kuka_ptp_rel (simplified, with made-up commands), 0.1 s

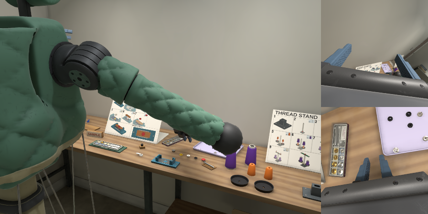R joints 33 56 -56 107 28 -63 -118, 764 -371 70, 55 -8 -83, -15 -99 -1, 25. L joints 38 79 -19 111 -58 33 -12, 759 457 679, 71 -69 -13, -63 -71 33, 110. Torso joints 825. Base. Camera -615 -808 711, 87 39 -29, 41 -91 -1

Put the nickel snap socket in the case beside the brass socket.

R: PTP_REL {A1 -0.08, A2 0.62, A3 0.18, A4 -1.49, A5 0.85, A6 1.42, A7 -0.48}
L: PTP_REL {A1 -0.04, A2 0.01, A3 0.03, A4 -0.02, A5 0.05, A6 0.00, A7 -0.05}
